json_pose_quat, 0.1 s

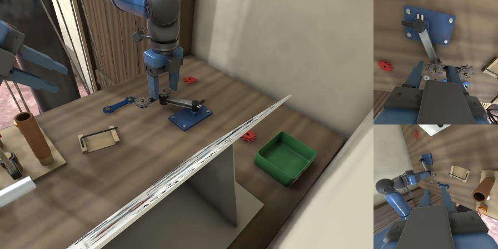R 381 -95 1034, 4 72 -69, 5 -69 -72, 28. L 368 173 884, 0 0 -100, 0 -100 0, 60. Base. Camera 808 -184 1276, -51 53 -68, 68 73 6
{"right": {"position": [0.381, -0.095, 1.034], "rotation": [0.393, -0.919, -0.015, -0.028], "gripper": 0.028}, "left": {"position": [0.368, 0.173, 0.884], "rotation": [0.001, -1.000, -0.002, -0.001], "gripper": 0.060}, "base": [0.000, 0.000, 0.000]}

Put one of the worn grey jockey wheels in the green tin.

{"left": {"position": [0.368, 0.173, 0.885], "gripper": 0.020}}
